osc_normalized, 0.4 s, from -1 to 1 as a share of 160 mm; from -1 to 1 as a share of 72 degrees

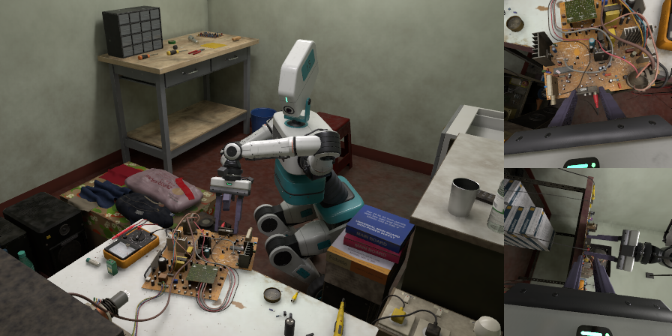R 425 328 21, 22 98 0, 0 0 100, 24. L 445 480 23, 17 39 -91, 92 -39 0, 53. Camera 597 1612 866, -18 -86 -47, -98 20 1

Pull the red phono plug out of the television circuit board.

[0.082, 0.111, -0.005, -0.004, 0.006, -0.010, 0.56, 0.043, -0.215, 0.000, -0.003, 0.004, 0.146, 0.32]
